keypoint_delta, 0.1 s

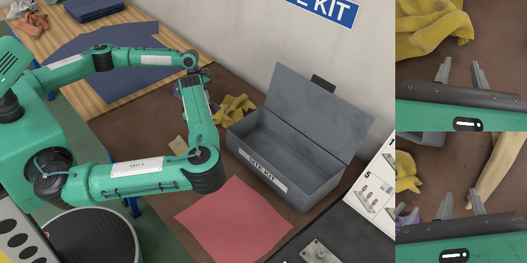R -15 884 890, 10 99 8, -38 11 -92, 34. L 8 957 1101, 26 91 -33, -79 0 -62, 39. Base. Camera 1012, -1 71 70, 100 2 0

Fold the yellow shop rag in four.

R500500500 L500501499 B500500500
